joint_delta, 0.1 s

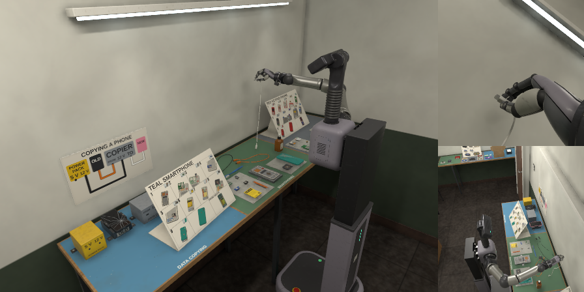R joints 138 60 49 82 6 3 -65, 670 -278 475, 81 29 -50, 53 -1 85, 3, tips 13 30 104, 20 45 106, 6 46 105, -9 37 47. Torso joints 813. Base. Camera -443 1234 917, 63 -64 -44, -73 -68 -5

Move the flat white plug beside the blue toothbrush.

R433515539439481431495497t503515494i498491497m499494497r500500500 B500500500
